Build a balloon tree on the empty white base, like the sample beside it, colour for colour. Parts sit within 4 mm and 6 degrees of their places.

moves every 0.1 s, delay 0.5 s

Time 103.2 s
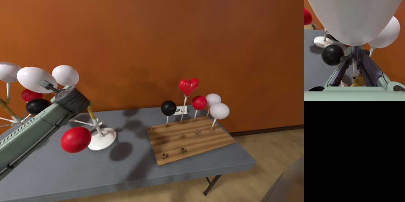C532 R393557357425524562547453575008e404575242

R502505502
R502505502
R502505502
R502506502
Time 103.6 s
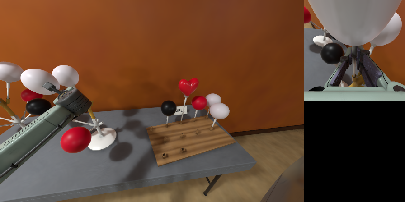C532 R393559358425524562547453575008e404576243

R501506502
R502505502
R502505502
R502505502
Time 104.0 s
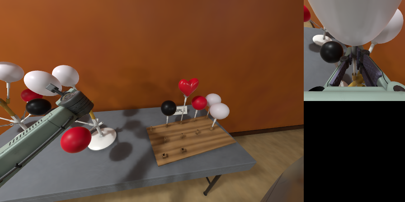C532 R394561359425523562547453575008e404577244

R502505502
R502507503
R499500500
R498500499
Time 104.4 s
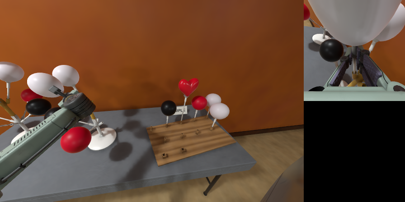C532 R395564360425523562547453575008e404578244

hold
hold
hold
hold
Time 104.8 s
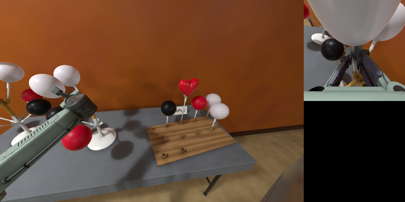C532 R395564361425523562547452574008e404578245

R500501500500500500534
hold
hold
hold
hold
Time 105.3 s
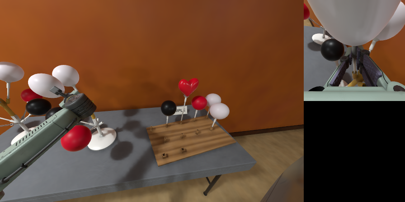C532 R395564360425523562547453575008e404578245

hold
hold
hold
hold
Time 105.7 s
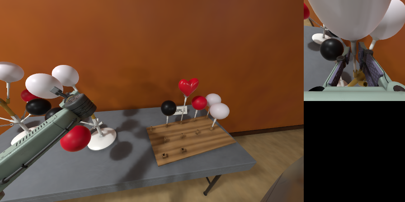C532 R395564360425523562547453574029e404578245

hold
R506498494500500500492
R514495488
R520493483
R524493482
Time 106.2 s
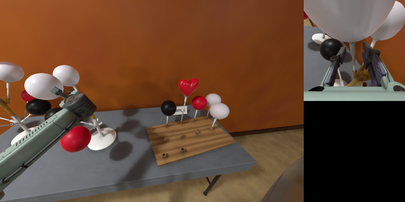C532 R395564360425523562547453575042e404578245

R528496487498501500500
R533499494497503500500
R542503502495506500500
R549506508494508500500
